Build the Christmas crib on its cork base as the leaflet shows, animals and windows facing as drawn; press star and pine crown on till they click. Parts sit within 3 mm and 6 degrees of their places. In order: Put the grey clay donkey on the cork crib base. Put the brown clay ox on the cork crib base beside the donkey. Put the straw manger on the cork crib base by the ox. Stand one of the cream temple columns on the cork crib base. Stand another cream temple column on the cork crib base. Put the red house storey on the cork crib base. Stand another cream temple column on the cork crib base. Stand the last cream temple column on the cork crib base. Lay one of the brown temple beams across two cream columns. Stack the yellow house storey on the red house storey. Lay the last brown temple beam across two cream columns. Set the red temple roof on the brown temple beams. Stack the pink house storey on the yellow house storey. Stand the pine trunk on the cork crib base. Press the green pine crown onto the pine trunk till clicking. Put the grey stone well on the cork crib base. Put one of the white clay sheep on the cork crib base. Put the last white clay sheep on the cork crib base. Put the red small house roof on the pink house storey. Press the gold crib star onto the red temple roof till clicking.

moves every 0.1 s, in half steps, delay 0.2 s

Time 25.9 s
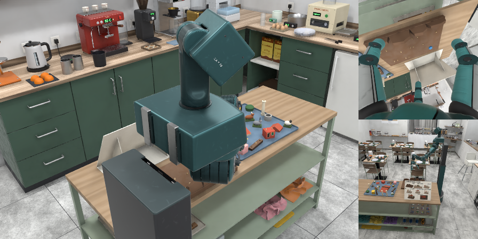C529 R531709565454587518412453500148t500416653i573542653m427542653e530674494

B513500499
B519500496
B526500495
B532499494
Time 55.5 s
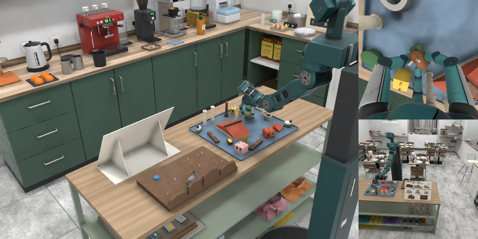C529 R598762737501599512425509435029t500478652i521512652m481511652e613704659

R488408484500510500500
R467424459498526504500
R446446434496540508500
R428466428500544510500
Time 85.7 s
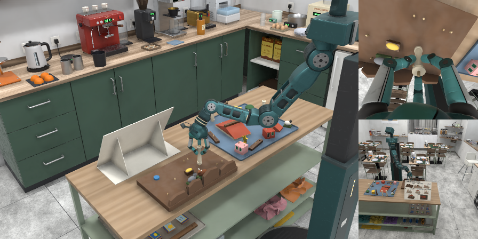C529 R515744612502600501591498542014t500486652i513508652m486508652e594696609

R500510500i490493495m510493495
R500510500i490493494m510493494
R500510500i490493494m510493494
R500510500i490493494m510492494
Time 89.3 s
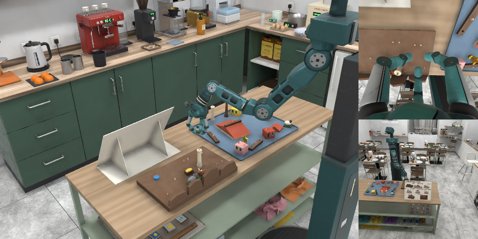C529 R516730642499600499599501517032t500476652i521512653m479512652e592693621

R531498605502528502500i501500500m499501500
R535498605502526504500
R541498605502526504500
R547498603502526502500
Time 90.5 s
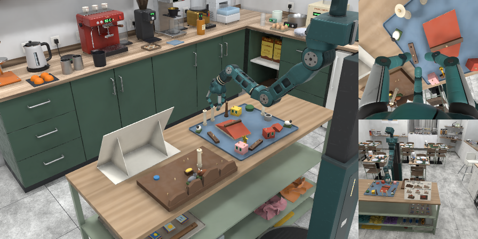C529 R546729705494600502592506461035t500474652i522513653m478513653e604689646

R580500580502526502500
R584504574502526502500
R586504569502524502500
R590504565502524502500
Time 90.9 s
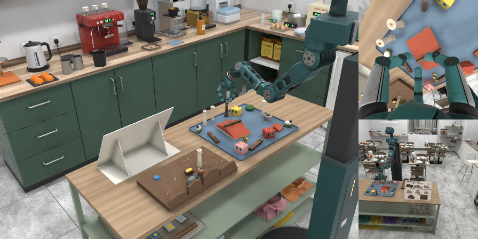C529 R562730722494600504583507445035t500474652i522513653m478513653e611687653

R592504563504524500500
R596506557502524500500
R598506553502524502500
R599508549502526502500
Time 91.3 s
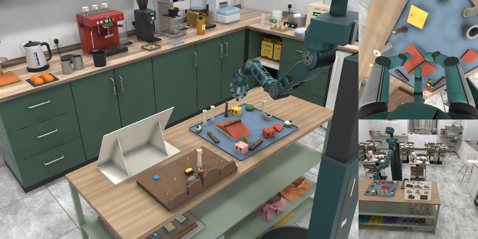C529 R581731736494600506572509431035t500474652i522513653m478513653e619686658

R599508547502524500500
R599510541502524500500
R597512537504522500500
R587514529502520500500
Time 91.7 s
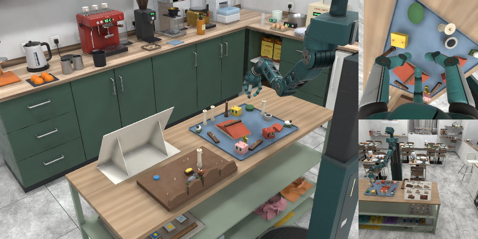C529 R602733746493599508559510420035t500474652i522513653m478513653e627684662

R573514522502516500500
R554518514502512500500
R536520509502508500500
R518514505
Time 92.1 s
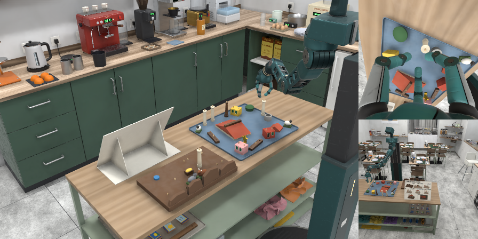C529 R620736751494599510547512413035t500474652i522513653m478513653e635683664

R506506502500502500500
hold
hold
R498512498t500501500m501500500
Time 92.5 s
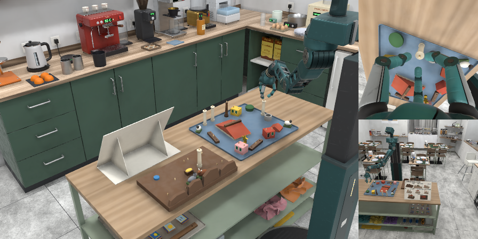C529 R623738752494599511544512411035t500474652i522513653m478513653e637683664

R498526496
R500542496
R500550500
R500548500
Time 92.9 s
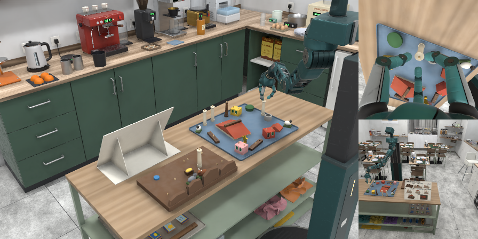C529 R623742752494599511544512411034t500475652i522513653m478513652e637683664

R500540500
R500530500
R500522500
R500516500
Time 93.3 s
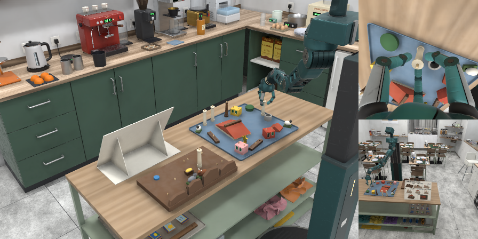C529 R623751752494599511544512411034t500475652i522513653m479512652e637682666

R500512500
R500506500
R500502500
hold
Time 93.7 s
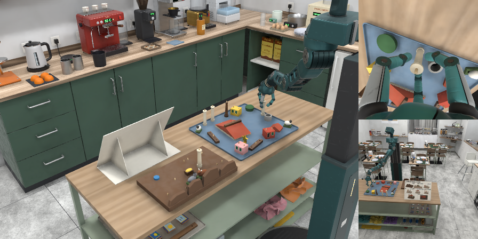C529 R623754752494599511544512411034t500475652i522513653m479512652e637680667

Rt500505500i495497500m505497500
Rt500511500i490494500m510494500
Rt500512500i489494500m511494500
Rt500503499i496498498m504498498
Rt500505497i492495495m508495495
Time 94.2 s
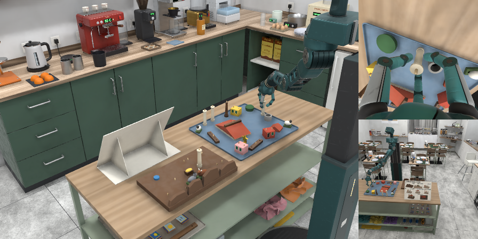C529 R623754752494599511544512411025t500480653i518511653m482510653e637680667

R500500500500500498500t500509495i488493493m512493493
R500500500i489494495m511494495
Rt500508497
hold
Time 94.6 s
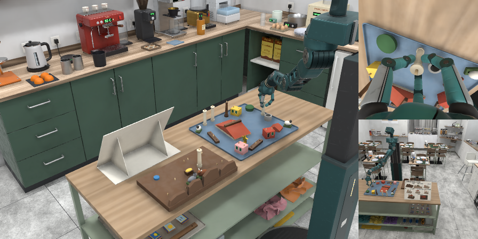C529 R623755752495599511544512411015t500485652i514508652m487508652e637680667

hold
R500482500
R498460500
R494438498500498500500
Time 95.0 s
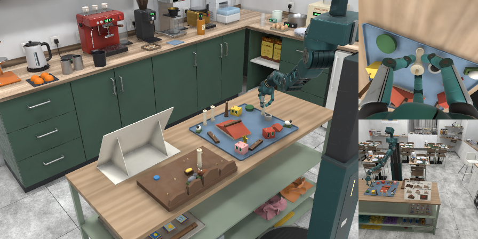C529 R623755752495599511545512411014t500485652i514508652m487508652e637680667

R486426494500496500500
R470414489500490500500
R451410483498484500500
R431418478498480500500
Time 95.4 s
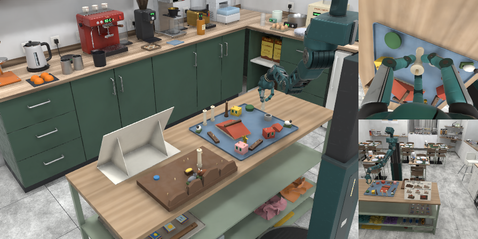C529 R622743752495599511546512412014t500485652i514508652m487508652e636683664

R415430472498474500500
R407444463498470498500
R403454457498468498500
R403464451498468500500
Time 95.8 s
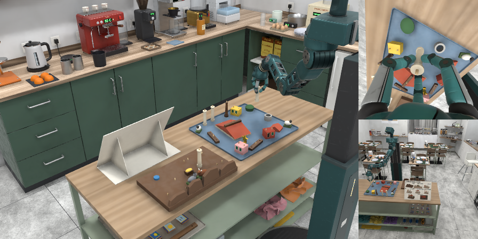C529 R608726747494599510558512419014t500485652i514508652m487508652e631684663

R402470447498468500500
R404476443500466500500
R406480439500466500500
R410484435498466500500
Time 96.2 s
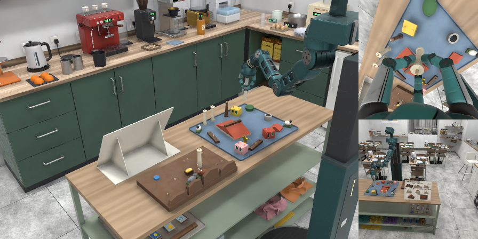C529 R588718737493599508575511434014t500485652i514508652m487508652e623684661

R410484431498464500500
R414488427498464500500
R418490422498464500500
R422492418500464500500
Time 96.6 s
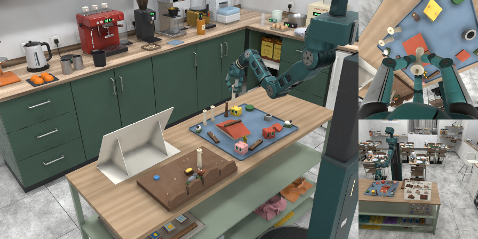C529 R569714724491599506589510456014t500485652i514508652m487508652e615685658

R423492414500464500500
R429494410498464500500
R433496408498464500500
R437498404498464500500
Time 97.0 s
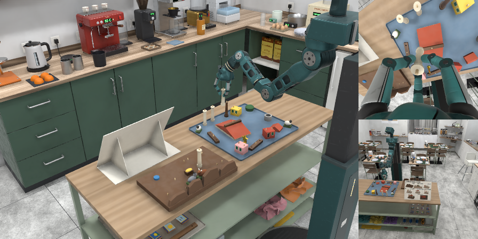C529 R552712707491600504598510480014t500485652i514508652m487508652e607686652

R443498402500464500500
R447498400500462500500
R451500397498462500500
R457502395498462500500
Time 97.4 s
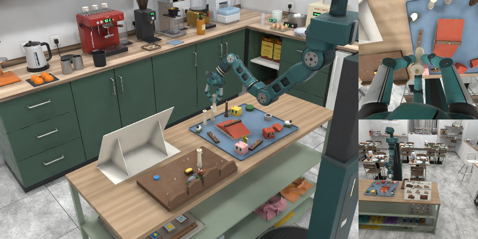C529 R538712687491600501599509506014t500485652i514508652m487508652e601687645

R463504393498462498500
R467504391498462500500
R473506391500460500500
R479508389500460500500
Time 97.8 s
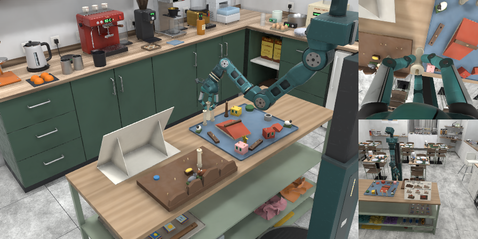C529 R529712665491600498594509533014t500485652i514508652m487507652e596689637

R485510388498460500500
R491512390498462500500
R495516392498462500500
R501520392498460498500
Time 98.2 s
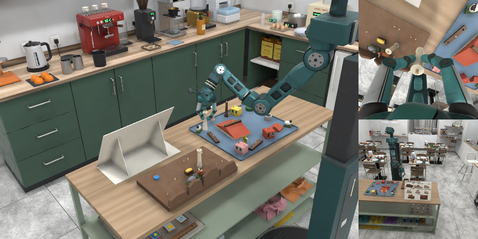C529 R524714641493600496580509559014t500485652i514508652m487507652e593691628

R507524392498460498500
R511532396500462500500
R515542400500462500500
R519558411498466500500
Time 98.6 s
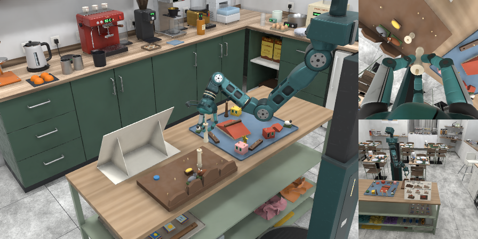C529 R524718619495600493561508579014t500485652i514508652m487507652e593694618

R518570425498472500500
R515576452498480500500t500508496i490493495m509494495
R509572474498488500500i490493495
R504560490i490493494
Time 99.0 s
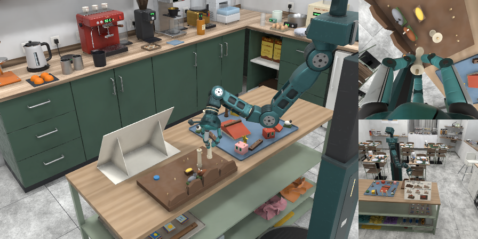C529 R527729600497600492540508591014t500485652i514508652m487507652e597697610

R502544496i490493494
R500524500i490493494m509494495
R500508500i491493495m509494495
Ri491493495m509494495
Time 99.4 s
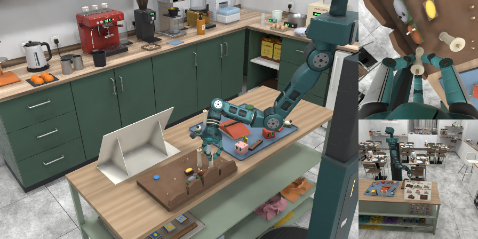C529 R528742596497600491535509593014t500485652i514508652m487507652e600699608

Ri491493495m509494495
R502500500i491493494m509494495
R502504500502500502500i491493494m509494495
R502508500i491493494m509494495
R500510500i491493495m509494495
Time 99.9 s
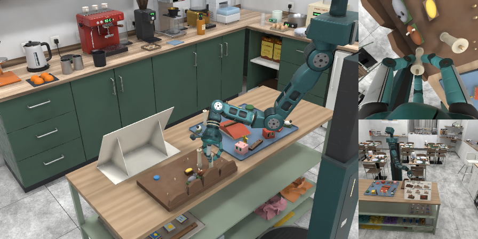C529 R529743596497600491535509593014t500485652i514508652m487507652e601700608

R500510500i491493495m509494495
R500512502i491493495m509494495
R500512502i491493495m509494495
R500510500i491493495m509494495
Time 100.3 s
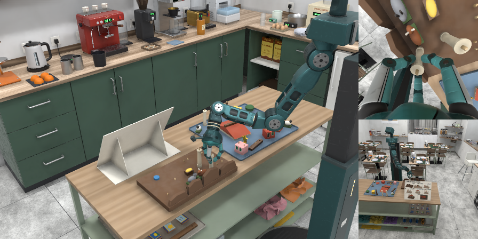C529 R529745596496600492535509593014t500485652i514508652m487507652e602700608

R500508500i491492495m509494495
R500508500i491492495m509494495
R500508500i491492495m509494495
R500506500i491492495m509494495
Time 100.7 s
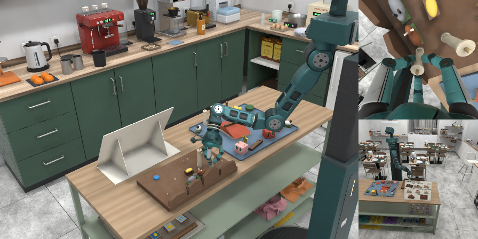C529 R529748596496600492535509593014t500485652i514508652m487507652e602700608

Ri491492495m509494495
Ri491492495m509494495
Ri491492495m509494495
Ri491492495m509494495
Rt500505498i494495497m505496497
Rt500501500i499499500m501499500
Rt500499500i501500500m499500500
Rt500498500i501501500m499501500
Rt500498500i502501500m498501500
Rt500498500i502501500m498501500
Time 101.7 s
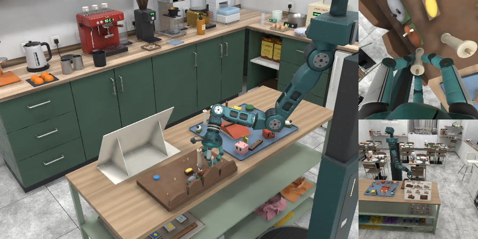C529 R529748596496600492535509593016t500484652i515508652m486508652e602700608

Rt500494500i506503500m494504500
Rt500494500
Rt500495500
hold
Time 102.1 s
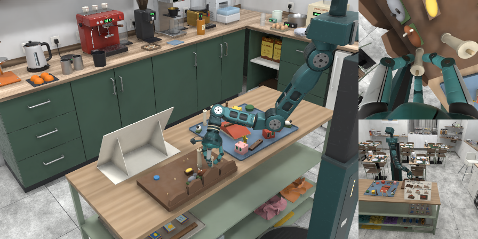C529 R529749596496600492535509593022t500481652i517510652m484509652e602700608

R500494500
R500478500
R500458500
R500436500m499500500
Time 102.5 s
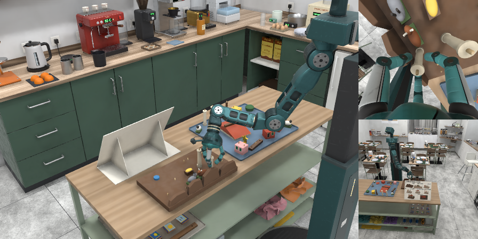C529 R529748596496600492535509593032t500476652i521512652m479512652e602700608

R504428506500496502500
R515438522502484502500
R525456541504474504500t500499500i501500500m499501500
R530472559504466510500
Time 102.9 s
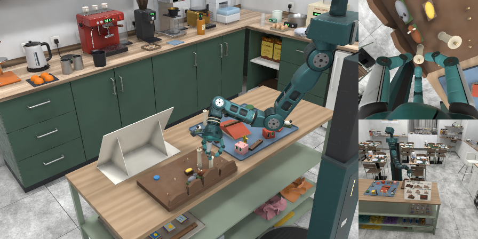C529 R529737596495600492534509594032t500476652i521512652m479512652e600699608

R522482573507466520500t500495500i504502500m496502500
R500484584509470534500
R483484593511476542500t500496500i504502500m496502500
R479486601519480543500t500495500i505503500m495503500
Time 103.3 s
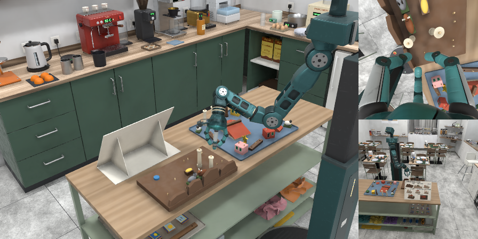C529 R534730608488599494512507599035t500474652i522513652m478513652e602700613

R485490606529482541500
R491494608537482537500t500493500i506503500m494503500
R499498608545480529500t500497500i503502500m497502500
R507498608551480521500t500495500i504502500m496502500
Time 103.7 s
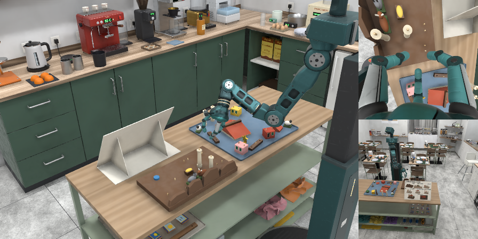C529 R530727629459591503495495600047t500468652i528516652m472516652e606701619

R513498606554478514500i503502500m497502500
R519500599556476506500t500495500i504503500m496502500
R527502593556474498500m497502500
R533502587554472492500t500497500i503502500m497502500
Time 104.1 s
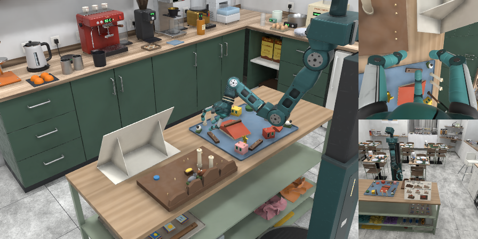C529 R530726652442578524484460590058t500463652i532518653m468518652e611702621

R540500581552472486500t500497500i503502500m497502500
R546502575549472481500
R550504569547470475500t500497500i502501500m497501500
R556506562543470469500i502501500
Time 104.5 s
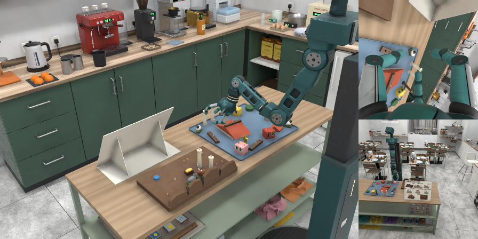C529 R537726671439568540466431564066t500459652i536521653m464521652e614703623

R564506558539470463500t500499500
R572508552535470459500
R579508548531472455500
R587510541525472451500
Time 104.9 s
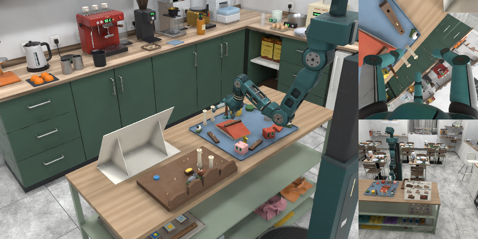C529 R549727685443567547440426531071t500456652i538522653m462522652e616703623

R595512535516472447500
R601516527508474448500
R605518519503478450500
R606520509495480452500
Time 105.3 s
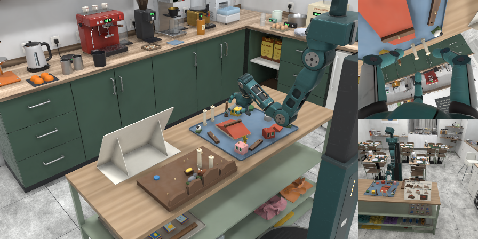C529 R568729694456576549414449503071t500456652i538522653m462522652e619704623

R606524499487482456500
R604528489481484461500
R599532481477486467500
R593538471473488473500
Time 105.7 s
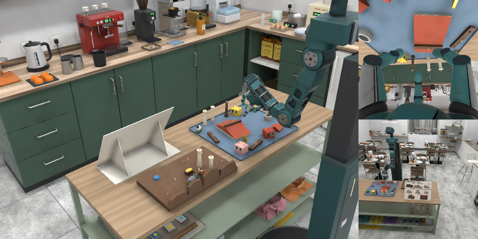C529 R591734696477589540403480490071t500456652i538522653m462522652e624705623

R581544466471490479500
R563544466474492485500
R545542475480494489500
R528540491490494494500
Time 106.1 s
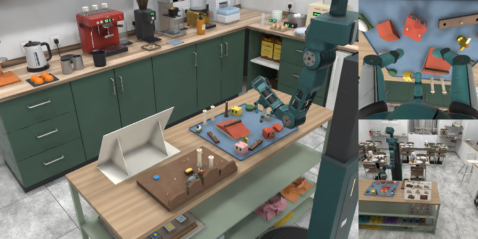C529 R611742690493598521402496483071t500456652i538522653m462522652e629707621

R514534502498494496500
hold
hold
R498500500
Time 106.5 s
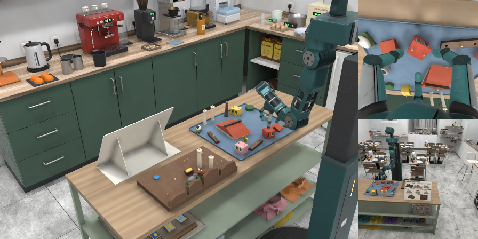C529 R618750687497599511402500478071t500456652i538522653m462522652e631707619

hold
R500504500t500501500i498499500m502499500
R500516500t500505499i494496499m506496499
R500530500500500502500t500501500i499499500m501499500
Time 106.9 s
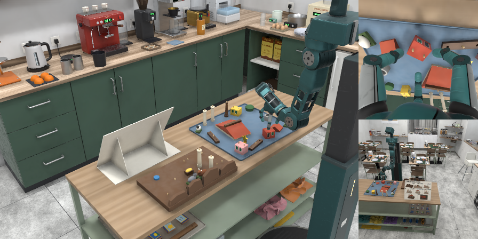C529 R618751687498599512403500478071t500456652i538522653m462522652e631707619

R500544500
R500548500
R500542500
R500530500
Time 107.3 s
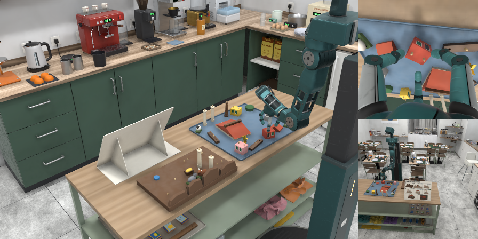C529 R618756687497599512403500478066t500458652i535520652m465520652e632707618

R500520498
R500512500
R500510500
R500506500
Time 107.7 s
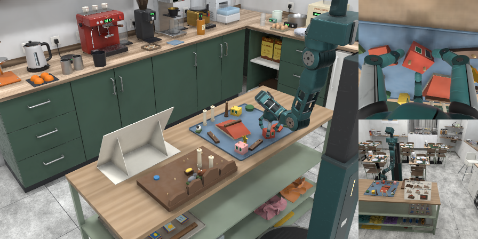C529 R618763687497599512403499478068t500458652i536521652m464521652e632708617

R500504500
hold
Rt500504500i496498500m504498500
Rt500510500i491495500m508495500
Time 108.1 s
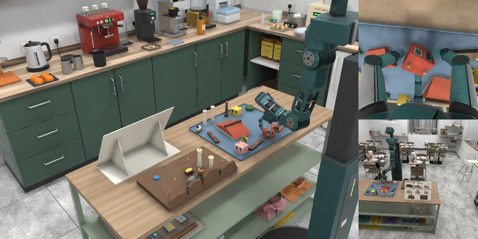C529 R618765687497599512403499478068t500458652i536521652m464521652e632708617

Rt500502500i497498500m502499500
Rt500505499i493496498m507496498
Rt500507498i490494497m511494497
Rt500509498i489494497
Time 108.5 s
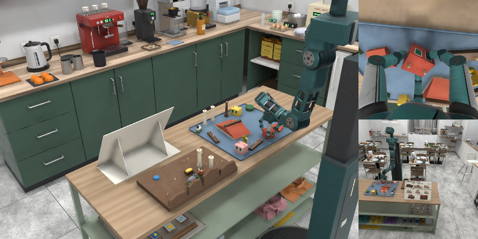C529 R618765687497599512403500478057t500464652i532518653m468518652e632708617

Rt500508498i489494497m511494497
hold
hold
hold
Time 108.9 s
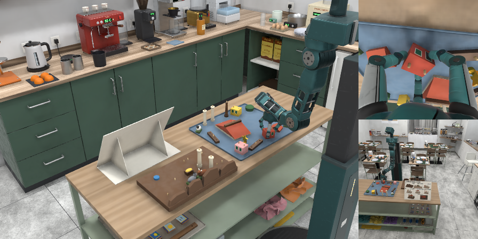C529 R618765687497599512403500478053t500465652i530517652m470518652e632708617

R500482500i489494497
R500462498500502500500
R494446488500512500500
R481442483500520504500
R464450495506520510500
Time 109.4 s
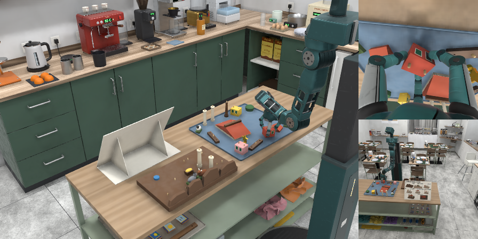C529 R618761687497599512402500478053t500465652i530517652m470518652e632708617

R448460512516520514500
R427470524525524521500
R409474527527528531500
R399478519525532541500
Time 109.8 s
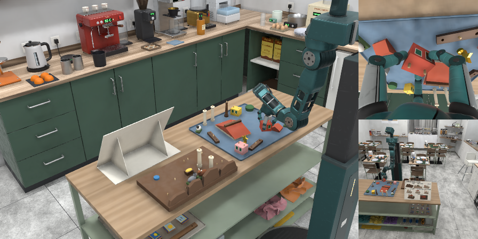C529 R611751686493598519400495492053t500465652i530517652m470518652e630707618

R396482509519534545500
R400488497509536548500
R406492487499538548500
R413494477491540548500
